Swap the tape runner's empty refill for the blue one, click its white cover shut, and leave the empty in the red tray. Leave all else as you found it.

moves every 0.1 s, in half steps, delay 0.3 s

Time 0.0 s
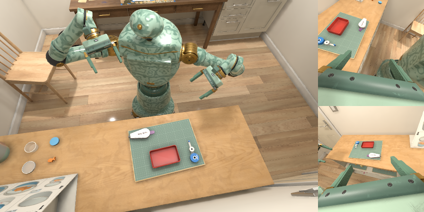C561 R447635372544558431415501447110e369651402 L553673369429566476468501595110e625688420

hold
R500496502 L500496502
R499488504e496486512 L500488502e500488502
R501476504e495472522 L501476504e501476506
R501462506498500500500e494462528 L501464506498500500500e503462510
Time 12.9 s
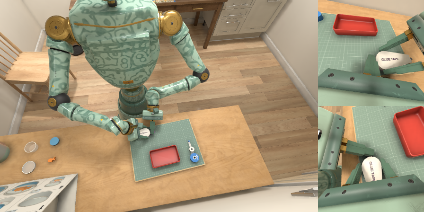C561 R487712323560579513522500402054e387658340 L493713321496559419400500505000e563668391

R500484498
R502482498 L501524504
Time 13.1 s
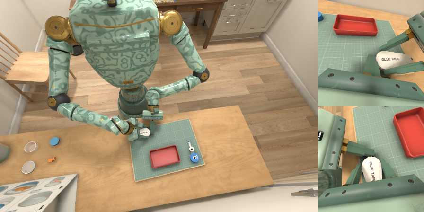C561 R487711323560579514522500403054e387658340 L493713321496558419400500505000e563668391

R502478498 L501508506
R500476498 L501492508
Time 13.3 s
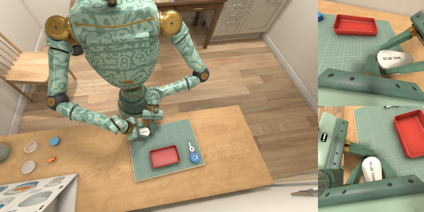C561 R486710323560579514522500403054e386658340 L493713321496558419400500505000e563668391

R500484498 L501488504
hold
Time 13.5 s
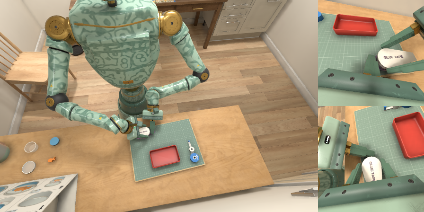C561 R487708323560579514522500403054e386657339 L493713322496559419400500505000e563668392

R499498504
hold
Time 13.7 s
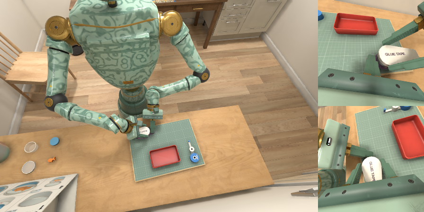C561 R487706322560579514522500403054e386656338 L494712322496561421400500505000e563668392

hold
R489482494 L500476500
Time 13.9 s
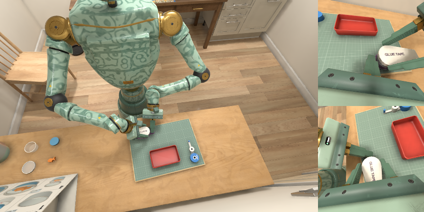C561 R487705322560579514522500403054e386656338 L494711322496561421400500505000e563667391

R473464488 L496456499502502500500
R443468476 L492456499504508499500
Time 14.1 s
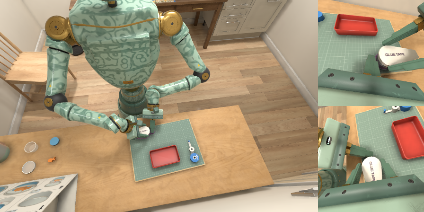C561 R487705323560579514522500403054e386655338 L494711322496561421400500505000e563667391

R418488467 L486472496508516499540
R402500461 L484482496512526500540
